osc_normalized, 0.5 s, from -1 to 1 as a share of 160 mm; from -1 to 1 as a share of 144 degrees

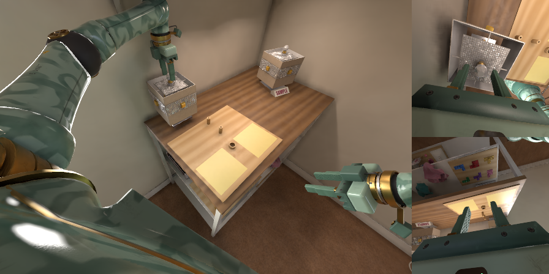R 424 -145 167, 18 55 -81, -94 33 1, 46. L 571 478 249, 0 1 -100, -32 -95 -1, 50. Base. Camera 125 39 571, 55 32 -77, 50 -87 0

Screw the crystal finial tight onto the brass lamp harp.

[0.000, 0.000, 0.000, 0.000, 0.000, 0.000, 0.17, -0.443, -0.058, 0.168, 0.027, -0.049, 0.000, 0.09, 0.000, 0.000, 0.000]
